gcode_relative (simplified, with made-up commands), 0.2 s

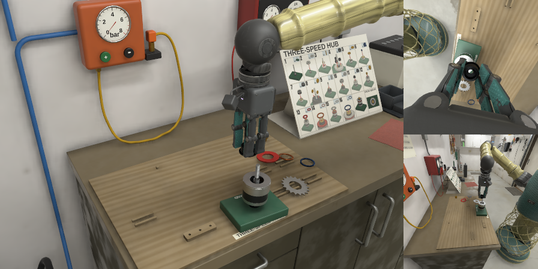R 616 -185 208, 0 -1 -100, 91 -41 0, 31. Camera 251 450 654, 53 -68 -51, -78 -62 1

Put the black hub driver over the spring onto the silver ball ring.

G91 G1 X-9.2 Y8.1 Z-8.8 A0.0 B0.0 C0.0 S0.0
